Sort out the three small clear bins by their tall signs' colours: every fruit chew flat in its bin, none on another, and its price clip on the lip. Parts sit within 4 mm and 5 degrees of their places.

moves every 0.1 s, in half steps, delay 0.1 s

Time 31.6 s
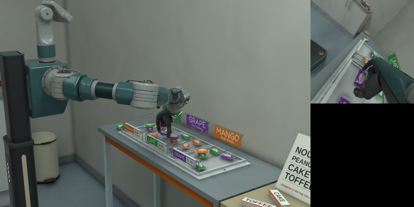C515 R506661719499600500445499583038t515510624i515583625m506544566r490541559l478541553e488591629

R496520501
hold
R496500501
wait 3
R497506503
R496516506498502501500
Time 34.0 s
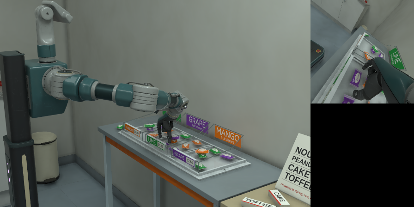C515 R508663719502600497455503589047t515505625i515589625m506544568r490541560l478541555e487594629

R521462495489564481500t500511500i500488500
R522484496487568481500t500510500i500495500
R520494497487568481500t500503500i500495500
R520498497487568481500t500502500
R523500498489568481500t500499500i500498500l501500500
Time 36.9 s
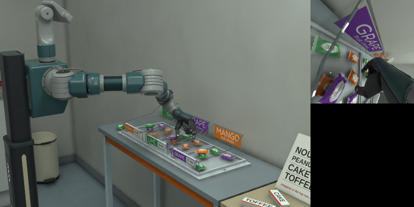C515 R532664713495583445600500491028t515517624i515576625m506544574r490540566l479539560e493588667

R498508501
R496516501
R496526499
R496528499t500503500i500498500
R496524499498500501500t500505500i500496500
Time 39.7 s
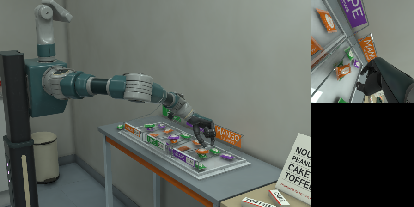C515 R553658674527583451587501549011t515528624i516565625m506543573r490540565l479539559e482583618

R504516488501494497500
Rm500500502
Rm500500501
hold
hold
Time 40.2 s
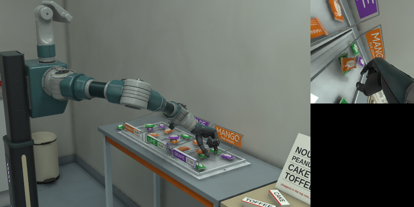C515 R556665670531583453584500554013t515527624i515567625m506543574r490540566l479539560e481587615

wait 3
R487482511501492502500
R475462526502484506500t500496500i500504500
R455430548505472513500t500490500i500510500
R439410566507460519500
R424408584510448522500
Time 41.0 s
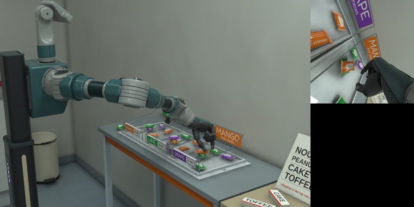C515 R551657675531585458577503564019t515523624i515571625m506543574r490540566l479539560e478584612

R417428595509442525500e494476496
R417464595509442525500e507480513
R420500592509446525500e514488521
R435540574507456521500e517500524
R451568553505466515500
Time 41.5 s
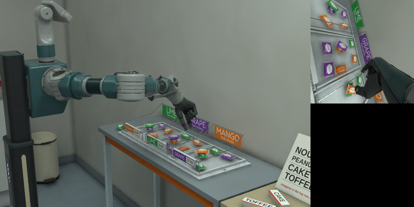C515 R530644698528594479536510593028t515517624i515577625m506543574r490540566l479539560e478579611

R472580529503480509500
R487572511
R494546502503498501500
R494522502
R496506501
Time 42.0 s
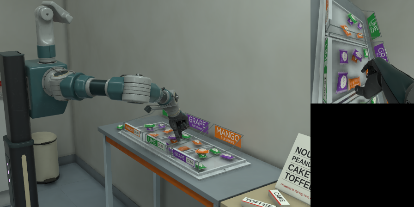C515 R524661706523596486520509598028t515517624i515577625m506543574r490540566l479539560e482583617

hold
hold
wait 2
R499506498498502501500
R501516496
R501524496
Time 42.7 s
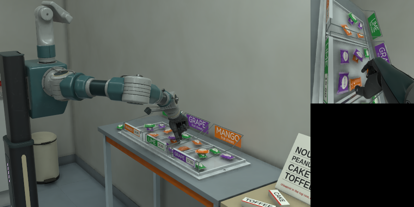C515 R524662706523596486520509598028t515517624i515577625m506543574r490540566l479539560e482584617

R499526498
R497524499
R498518501
R503508508
R508502512
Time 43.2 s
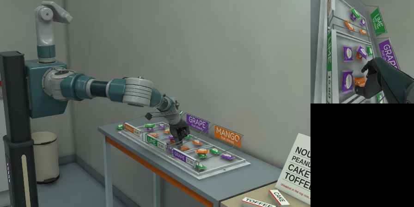C515 R524669705523596486520510597028t515517624i515577625m506543574r490540566l479539560e483586618

R512498515e512496521
R512498515e509492520
R512498515
R511498513
R505486507
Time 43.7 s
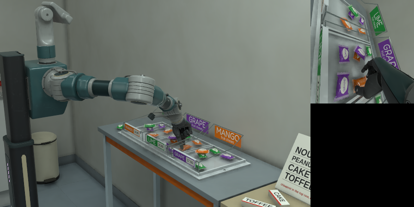C515 R528669709523596486520510597028t515517624i515577625m506543574r490540566l479539560e485585623

R496480499
R493470498
R494470500
R496476501
R498488501
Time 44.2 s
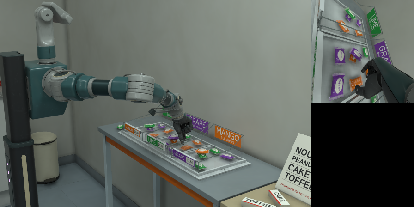C515 R528664709523596486520510597028t515517624i515577625m506543574r490540566l479539560e484583622

R498494501
hold
hold
hold
hold
R496500499496510495500
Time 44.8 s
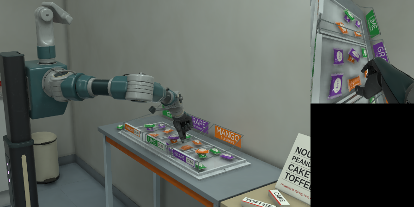C515 R528662709523596486520510597028t515517624i515577625m506543574r490540566l479539560e484583622

R497500499495522491500
R498502501492538484500e505516509
R500502500489552476500t500497500i500503500
R502502499489560470500t500491500i500509500
R504500501491562469500t500487500i500513500
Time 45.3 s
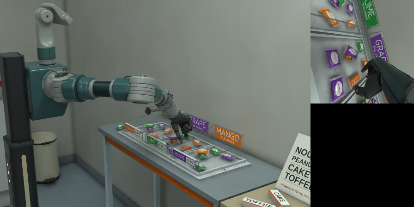C515 R529663708529591471551510585030t515515624i515578625m506543574r490540566l479539560e486585624

R503506501490558472500
R503510501492550477500
R503510501495532485500
R500510500497514492500
hold
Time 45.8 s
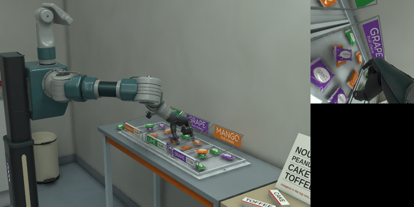C515 R531664708531583454582501557048t515503624i515590625m506543574r490540566l479539560e491589639

hold
hold
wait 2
R499506498e502494506
R501516497e500500506
R499524498
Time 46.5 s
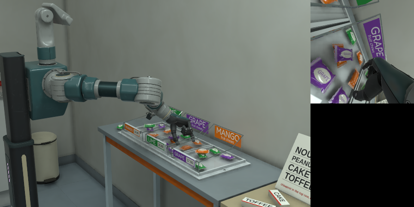C515 R531665708532583453582500557048t515503624i515590625m506543574r490540566l479539560e491589640

R499528498t500505500i500495500
R499522498t500507500i500493500
R497516499t500507500i500493500
R496508501t500506500i500494500
Rt500502500i500498500
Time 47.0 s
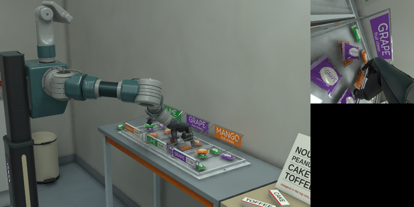C515 R531671707532583454582500557040t515509624i515584625m506543574r490540566l479539560e491592641

Rt501506500i501493500m500500498r500500498l500500498
Rm500500497r500500497l501500497
Rt501506500m500500497r500500497
Rt501507500m500500497r500500497l501500497
R497498499
R497488499m500500497r500500497l500501498
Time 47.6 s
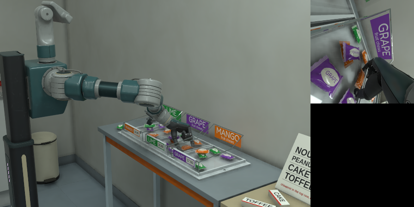C515 R531672707532583454582500557038t514510624i514583625m506543570r490540563l479539556e491592641

R498470501
R496438506
R495412510i501493500m500501498r499501499l500501499
R498398501504502501500e493452479
R503396484509504501500
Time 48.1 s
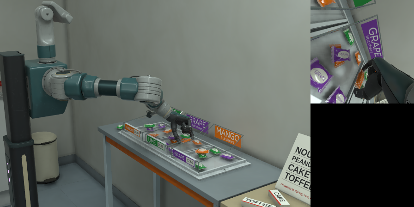C515 R531660708532583454582500557038t515510624i515583625m506544567r490540560l479540554e491588639

R513408453518512504500
R525430421530518506500
R534456392541524507500
R539480376548528509500
R541492369550530510500
